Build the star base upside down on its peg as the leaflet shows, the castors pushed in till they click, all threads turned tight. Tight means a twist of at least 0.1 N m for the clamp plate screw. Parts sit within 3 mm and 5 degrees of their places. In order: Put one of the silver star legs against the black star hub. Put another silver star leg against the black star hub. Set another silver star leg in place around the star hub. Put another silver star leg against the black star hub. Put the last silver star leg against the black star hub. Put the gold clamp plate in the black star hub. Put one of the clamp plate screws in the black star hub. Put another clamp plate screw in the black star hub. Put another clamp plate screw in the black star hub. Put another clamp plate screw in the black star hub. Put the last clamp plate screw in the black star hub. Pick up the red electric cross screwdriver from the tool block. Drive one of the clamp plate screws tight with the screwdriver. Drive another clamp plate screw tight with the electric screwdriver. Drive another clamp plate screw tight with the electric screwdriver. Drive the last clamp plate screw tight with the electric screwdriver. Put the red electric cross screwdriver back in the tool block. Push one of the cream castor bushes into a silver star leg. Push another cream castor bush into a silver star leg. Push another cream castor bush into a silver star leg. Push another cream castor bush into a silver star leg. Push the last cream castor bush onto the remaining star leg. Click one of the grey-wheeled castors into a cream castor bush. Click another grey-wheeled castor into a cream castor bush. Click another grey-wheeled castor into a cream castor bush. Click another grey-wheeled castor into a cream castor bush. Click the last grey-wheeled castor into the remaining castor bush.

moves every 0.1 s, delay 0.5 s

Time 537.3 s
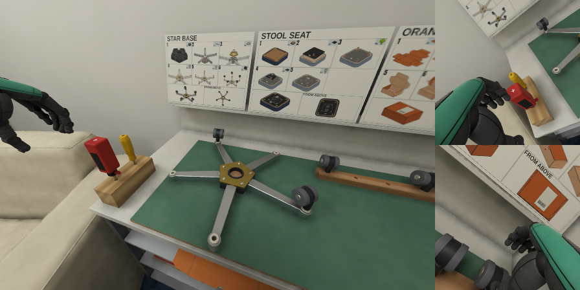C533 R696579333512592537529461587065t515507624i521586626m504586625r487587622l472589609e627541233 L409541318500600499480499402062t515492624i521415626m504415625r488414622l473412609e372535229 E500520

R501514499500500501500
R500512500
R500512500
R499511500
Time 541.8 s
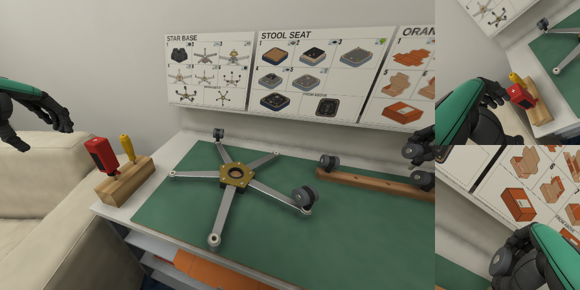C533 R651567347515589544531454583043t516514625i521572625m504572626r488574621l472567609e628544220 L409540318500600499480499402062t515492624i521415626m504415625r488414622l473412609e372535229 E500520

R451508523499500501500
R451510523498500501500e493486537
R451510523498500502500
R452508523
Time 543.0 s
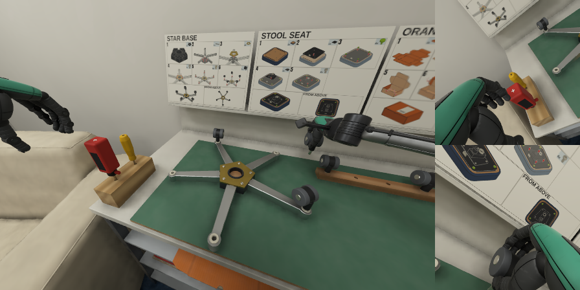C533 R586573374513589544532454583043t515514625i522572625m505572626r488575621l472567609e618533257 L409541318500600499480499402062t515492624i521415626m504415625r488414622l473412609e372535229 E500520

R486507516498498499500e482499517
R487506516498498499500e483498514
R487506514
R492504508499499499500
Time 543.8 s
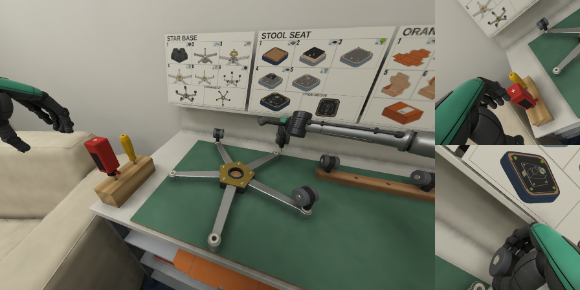C533 R566581390512591539528460587043t515514625i522572625m505572626r488575621l472567609e601532278 L409541318500600499480499402062t515492624i521415626m504415625r488414622l473412609e372535229 E500520

R499502500500500501500
R498504500500500502500
R499505499500500502500
R500504499
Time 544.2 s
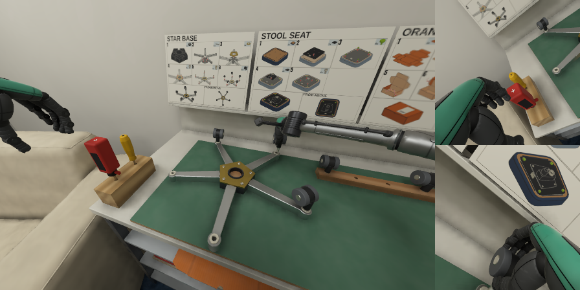C533 R565582391512592538528460587043t515514625i522572625m505572626r488575621l472567609e598533280 L409541318500600499480499402062t515492624i521415626m504415625r488414622l473412609e372535229 E500520

R500505499
R500506500m500482493r500493499
R500504500
R500501500
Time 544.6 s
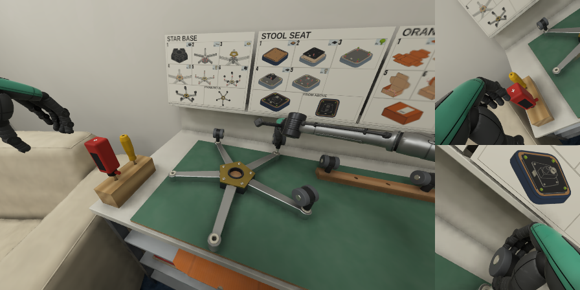C533 R564583391511592538528460587043t515514625i522572625m505572626r488575621l472567609e598534280 L409541318500600499480499402062t515492624i521415626m504415625r488414622l473412609e372535229 E500520

hold
hold
hold
R499500500
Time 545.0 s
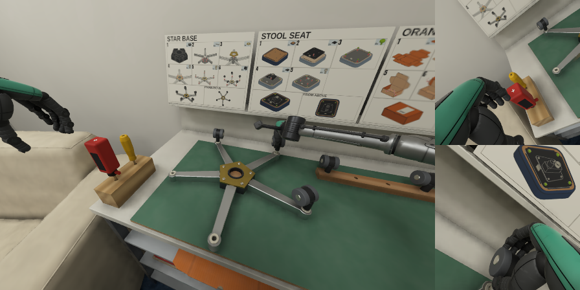C533 R564586391510592538529461587043t515515625i522572625m504572626r488575622l472567609e598535280 L409541318500600499480499402062t515492624i521415626m504415625r488414622l473412609e372535229 E500520

R499504500
R499508500
R500509500
R500509500
R500510499
R500513500
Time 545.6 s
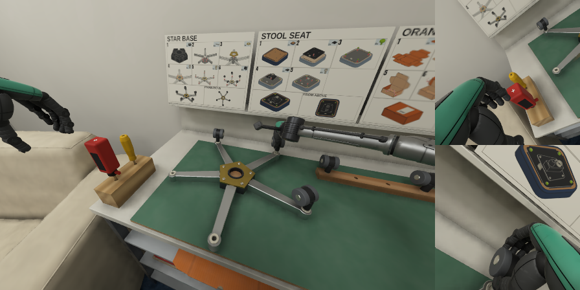C533 R564586392510592538529461587042t515515625i522572625m504572626r488575622l472567609e598535280 L409541318500600499480499402062t515492624i521415626m504415625r488414622l473412609e372535229 E500520

R500514500t503547482
R500512500
R500507500e499498501
R500501500
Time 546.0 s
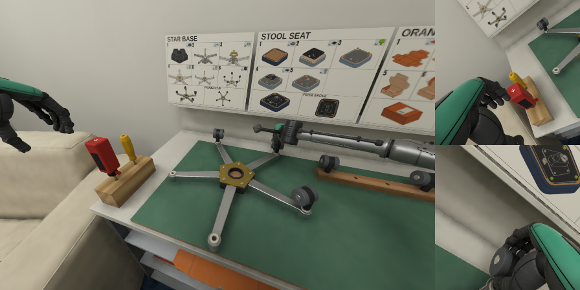C533 R564589392510592539529460587042t515515624i522572625m504573626r488576622l472567609e598537281 L409541318500600499480499402062t515492624i521415626m504415625r488414622l473412609e372535230 E500520

R500498500
R500495500
R500494500
hold
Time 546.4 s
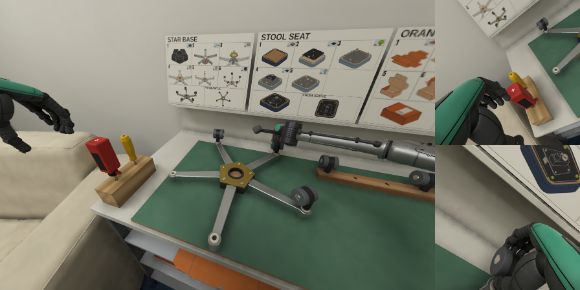C533 R564589392510592539529460587042t514516624i522573626m504574626r487577622l472567609e597537282 L409541318500600499480499402062t515492624i521415626m504415625r488414622l473412609e372536230 E500520

R500496499
hold
R500498499t503537490i498481495m501486495r501494499
R500499499t501513499i499494499m500495499r500498500
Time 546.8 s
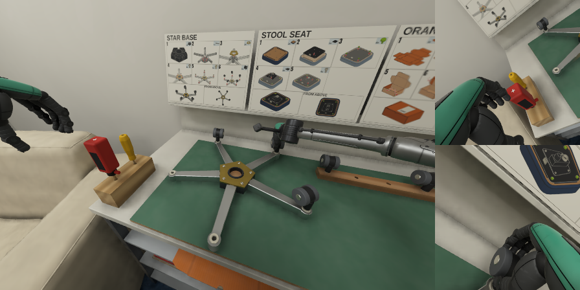C533 R564588391510592538529461587043t515515624i522572625m504573625r487576622l472567609e598535281 L409540318500600499480499402062t515492624i521415626m504415625r488414622l473412609e372535229 E500520

R500500499t500499500i500501500m500501500r500501500l500501500
R499493498t500499500i501501500r500502500l500502500
R498483496t500499500i501502500m500502500r500503500l500503500
R498475494t500499499i500503500m500503500r500503500l500503500
R498475493t500496499i500506500m500506500r500505500l500507500
R499485495t500494500i500510500m500510500r500510500l501514500
Rt500493500i499512500m500512500r500512500l500518500
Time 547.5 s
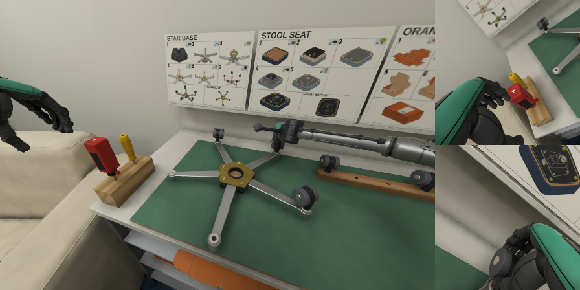C533 R564588392510592538529460587045t515513625i521572626m504573626r488576622l472567609e598536281 L409540318500600499480499402062t515492624i521415626m504415625r488414622l473412609e372535229 E500520

Rt500497501i499508500m500508500r500507500l501513500
R500500500r500501499
R502499498t500502500m500499500r500497499l500501500e500497500
R514500491496500501500i500499500e508495493
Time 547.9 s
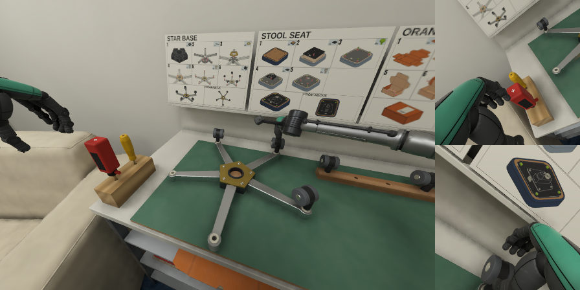C533 R563579390510592538529460587051t515511624i522576626m504577626r488580622l472571609e599532279 L409541318500600499480499402062t515492624i521415626m504415625r488414622l473412609e372535229 E500520

R528500484492500503500r500499500e517496485
R539501478489500504500e523497478
R544500475487500504500
R545501473486500504500
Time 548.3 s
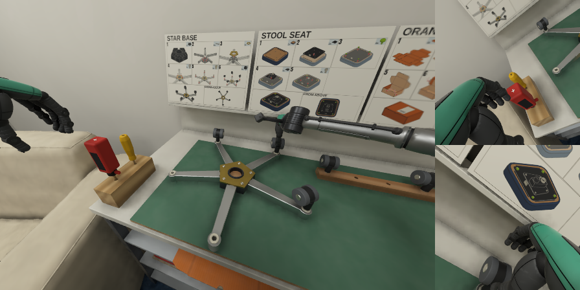C533 R563578389510592538529461587067t515505625i521587626m504588626r488589622l473589609e600532279 L409541318500600499480499402062t515492624i521415626m504415625r488414622l473412609e372535229 E500520

R545501473486500504500
R546501474487500504500
R545501474487500504500
R539501477488500503500
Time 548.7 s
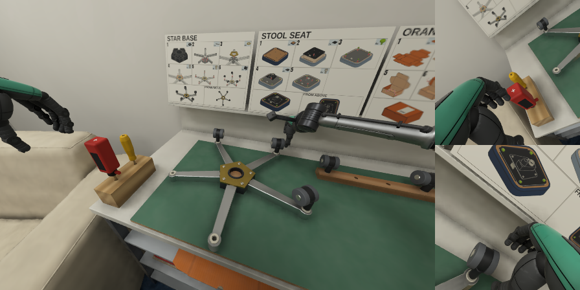C533 R573578383507596529530470591064t515507624i521586626m504586626r488587621l472589609e606530273 L409541318500600499480499402062t515492624i521415626m504415625r488414622l473412609e372535229 E500520

R531501482490500502500e505497492
R517500490
R505499497498500501500
hold
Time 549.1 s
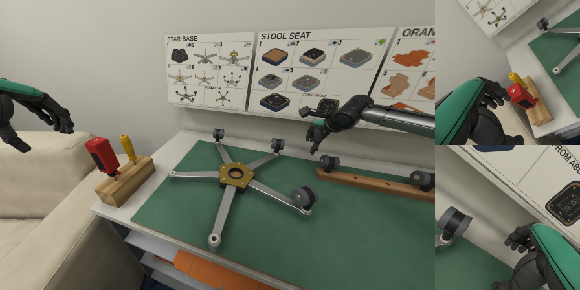C533 R593579371502600509531491595064t515507624i521586626m504586626r488587621l472589609e615531263 L409541318500600499480499402062t515492624i521415626m504415625r488414622l473412609e372535229 E500520

hold
R499507499500500501500
R499514498
R499516498499500502500
